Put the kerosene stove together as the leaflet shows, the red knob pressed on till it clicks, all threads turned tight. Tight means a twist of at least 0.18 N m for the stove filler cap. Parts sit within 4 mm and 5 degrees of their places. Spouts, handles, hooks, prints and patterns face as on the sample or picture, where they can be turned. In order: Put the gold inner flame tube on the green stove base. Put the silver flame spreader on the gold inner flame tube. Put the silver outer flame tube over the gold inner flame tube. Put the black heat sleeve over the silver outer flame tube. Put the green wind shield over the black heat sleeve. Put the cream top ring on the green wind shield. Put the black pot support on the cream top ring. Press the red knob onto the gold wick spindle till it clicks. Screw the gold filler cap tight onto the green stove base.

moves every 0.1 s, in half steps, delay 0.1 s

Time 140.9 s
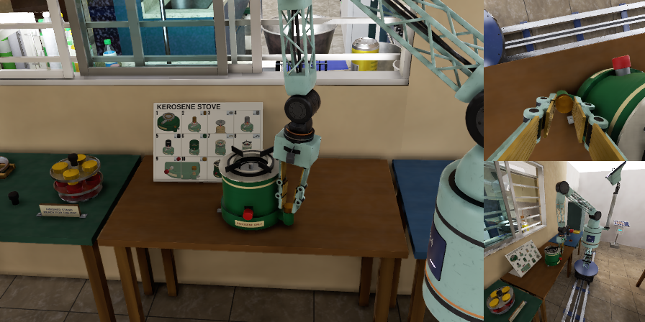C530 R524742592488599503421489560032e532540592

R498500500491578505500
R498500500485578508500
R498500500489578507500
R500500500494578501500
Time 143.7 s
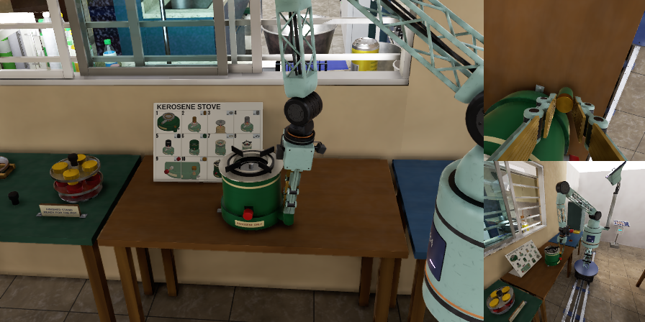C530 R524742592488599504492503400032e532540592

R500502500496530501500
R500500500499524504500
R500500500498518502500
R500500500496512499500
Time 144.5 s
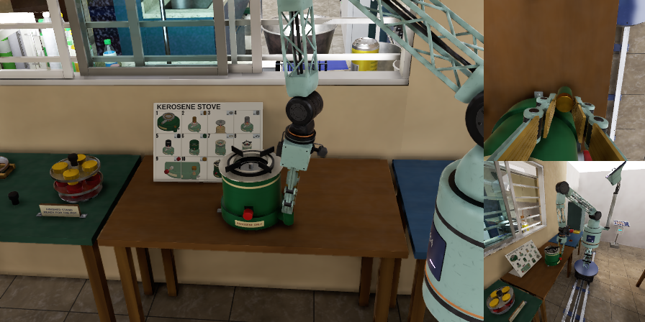C530 R524742592487599504475500403032e532540592

R500500500498504500510
hold
hold
hold
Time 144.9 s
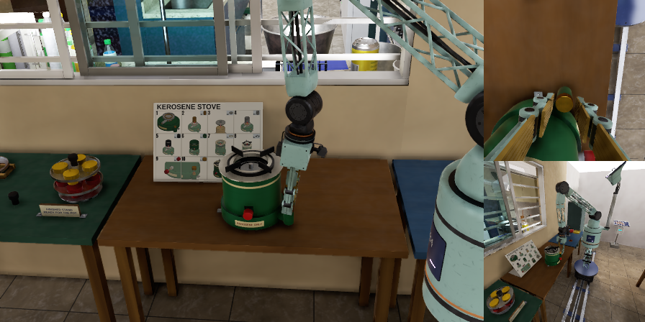C530 R524742592487599503474499403042e532540592

R500498498
R502494498
R506488497502498498500
R511486493502492498500
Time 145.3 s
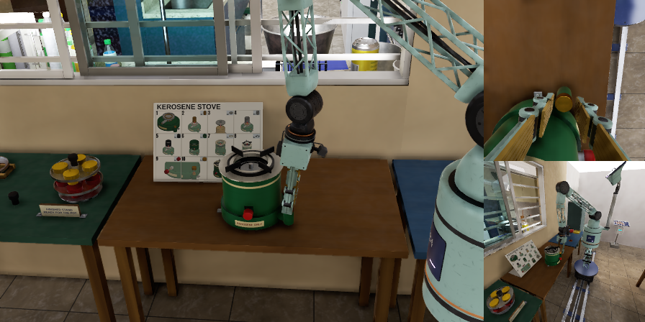C530 R524741592488599503474500403042e533539592

R509488491502482500500
R509492495502472500500
R504498497504458499500
R502500498506442497500
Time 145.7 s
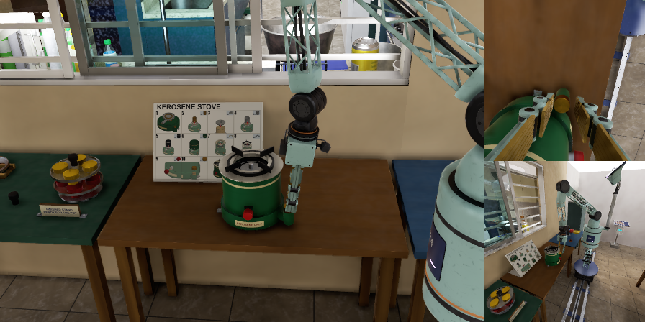C530 R526739591487599503496503400042e534537591

R500500498508432497500
R500500500508430497500
R500500500510432497500
R500500500510432497500
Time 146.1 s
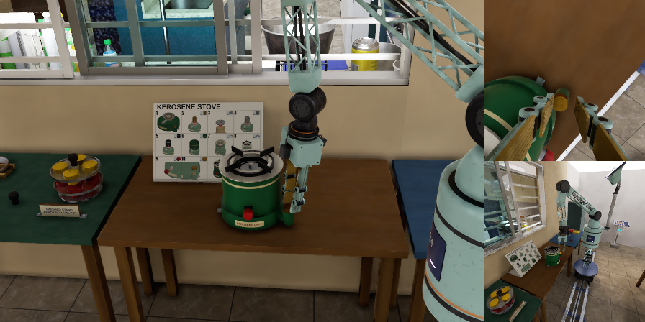C530 R526739591487599503546509412042e534537591

R500500500508430497500
R500500500508430497500
R500502500508432497500
R500500500508430497500
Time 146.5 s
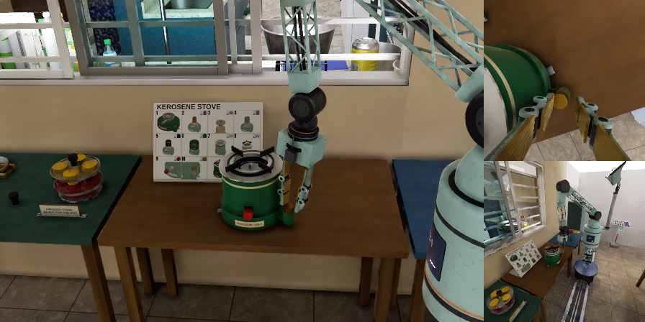C530 R526739590487599503585512448042e534537591

R500500500508430497500
R500500500508430497500
R498500500508438499500
R496502503506454499500
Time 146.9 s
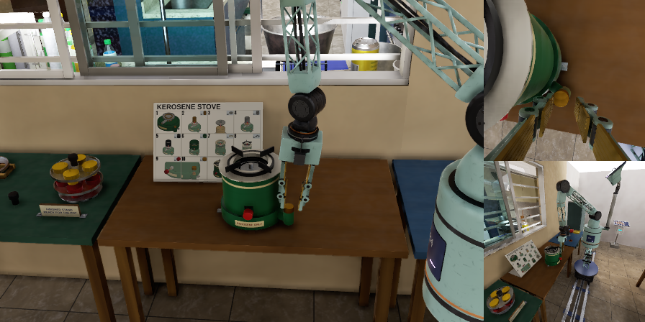C530 R526739591487599503599513498042e534537591

R495506505504468499500
R491512507502478498500
R491514507502488500500
R491512505
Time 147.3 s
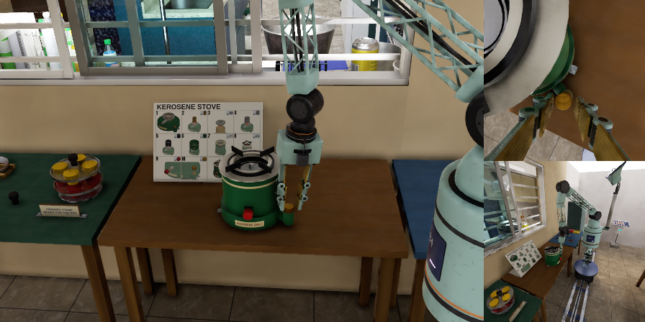C530 R524741592488599503598512517042e533539592

R496508503
hold
hold
hold
R500500500500500500479
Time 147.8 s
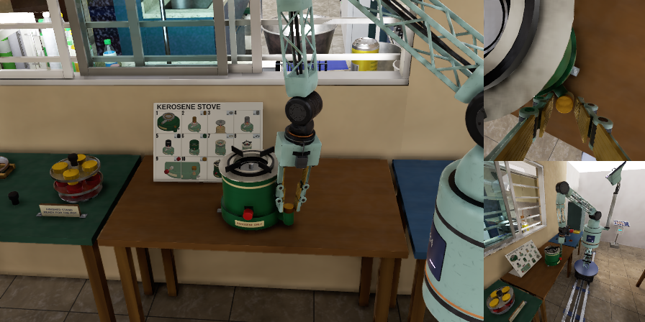C530 R524742592487599503598512517042e532540592

hold
hold
hold
hold
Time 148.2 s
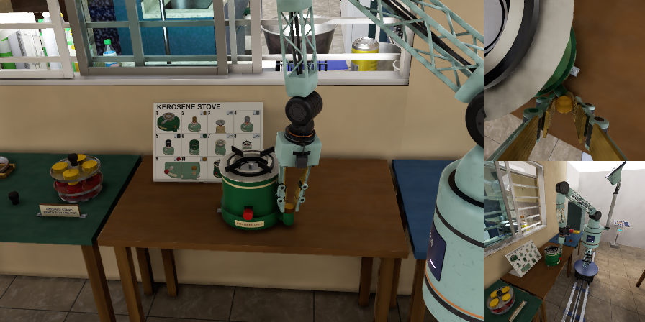C530 R524742592487599503598512517033e532540592

hold
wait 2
R498500500498514500500
R498500500496530501500
R498500500494548503500
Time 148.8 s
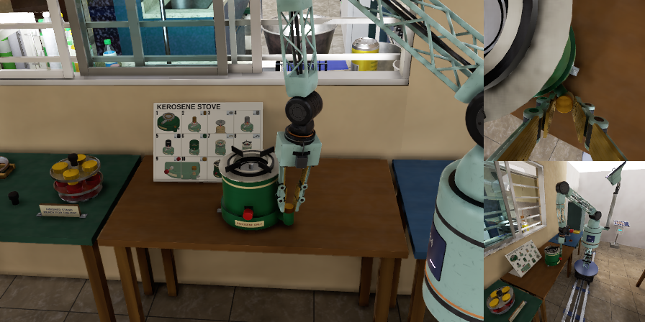C530 R524742592489599503599511511033e531540591

R498500502493562505500
R498500502491568507500
R500500502491572507500
R500500502491572505500
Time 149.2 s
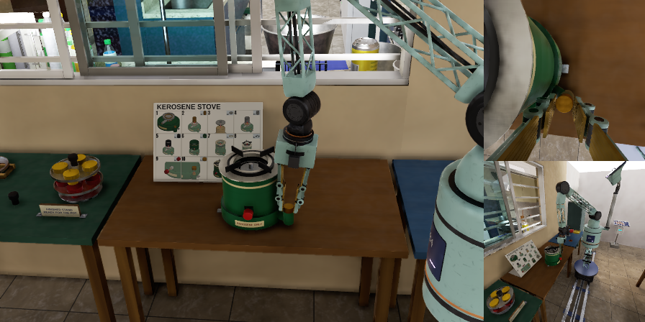C530 R524742592488599503594512468033e532540592

R498500500492570503500
R500500502493568505500
R500500502493570507500
R500500500491570505500
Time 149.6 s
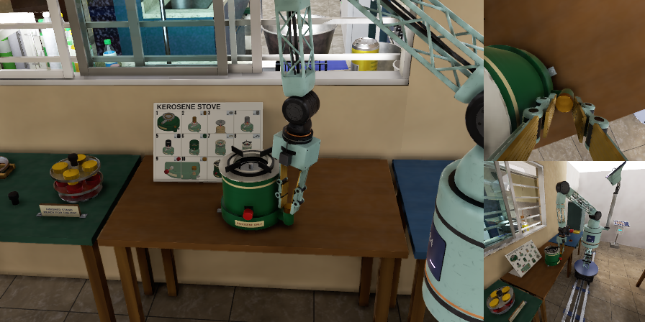C530 R524742592488599504567511426033e532540592

R500500500492568503500
R500502500496554503500
R502502500497542504500
R500502500496532501500
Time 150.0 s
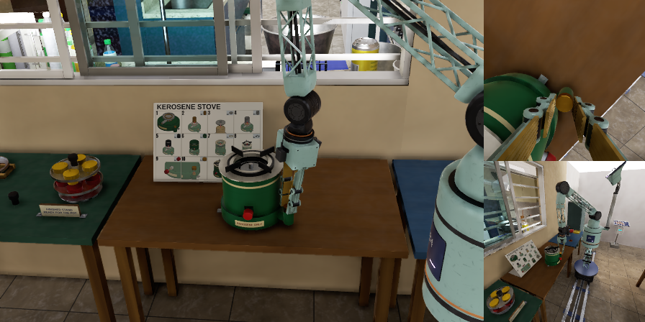C530 R524742592487599503531507405033e532540592

R500500500498522500500
R500500500500514502500
R500500500500512502500
hold
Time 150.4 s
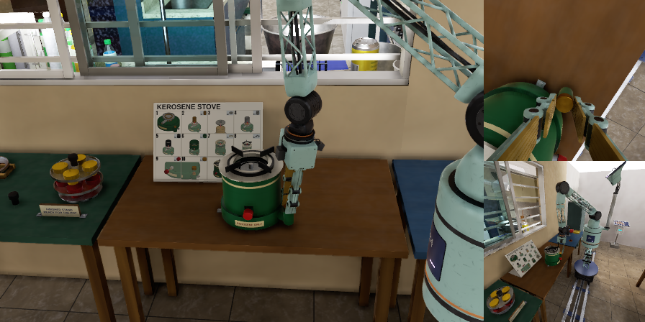C530 R524742592487599503519505402032e532540592

hold
R500500500500504500510
hold
hold
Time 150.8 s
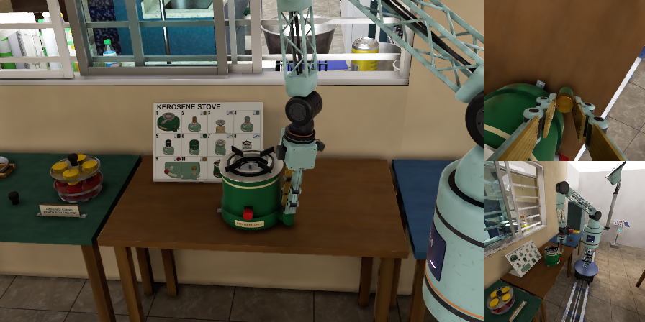C530 R524742592487599503517505402032e532540592

hold
hold
R500498498500500500500
R502492498
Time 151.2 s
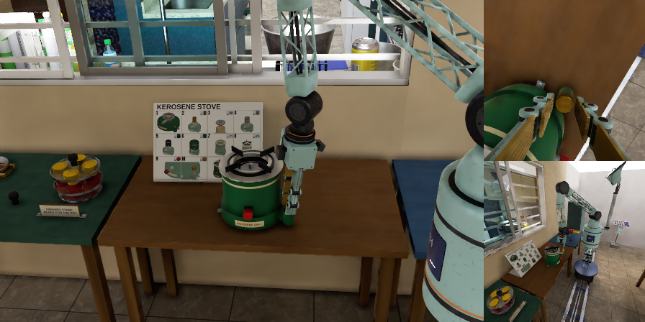C530 R524742592487599503516505401042e532540592

R510480497
R521470493
R538462487
R555462483
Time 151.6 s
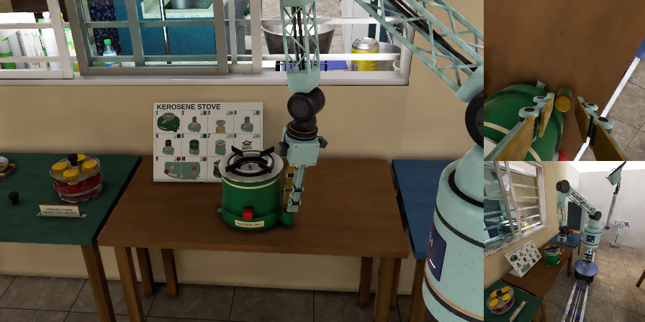C530 R527737591487599504516506401042e536534591

R571462481
R578466478
R569472481
R556478485
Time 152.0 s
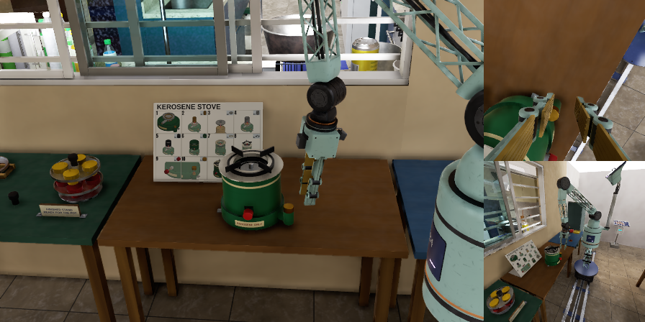C530 R542729587486599504516506401042e547527594

R536488491
R519494494
R506498499
hold
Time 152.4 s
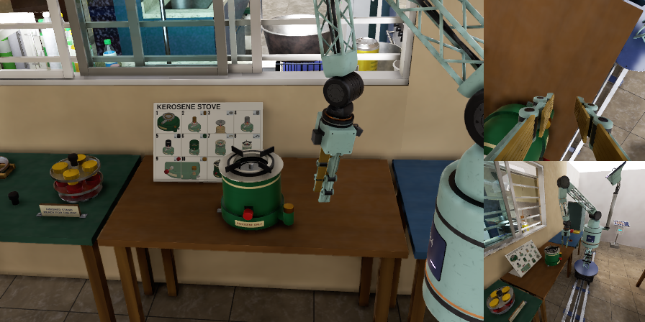C530 R549726585487599504516506401042e551526595

hold
hold
hold
hold
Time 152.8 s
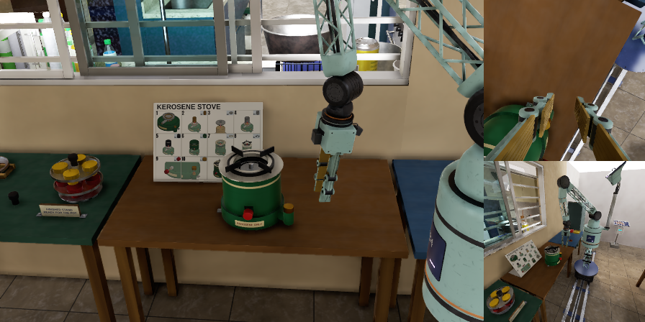C530 R549726585487599503516505401043e551525595

hold
hold
hold
hold
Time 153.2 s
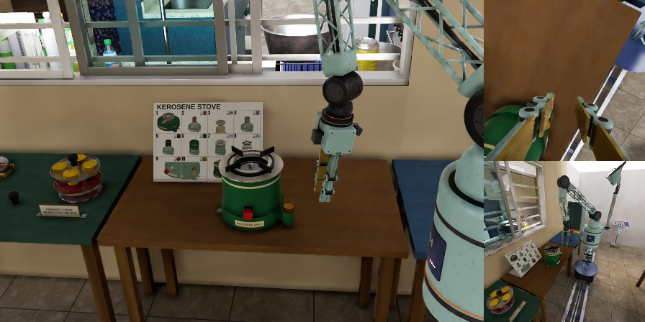C530 R549726585487599503516505401043e550525595

hold
hold
hold
hold
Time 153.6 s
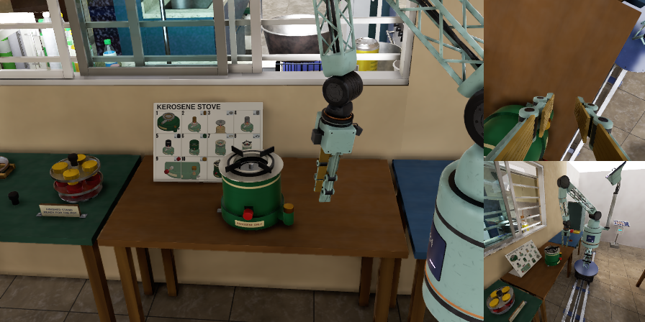C530 R549726585487599503516505401043e550525595

done
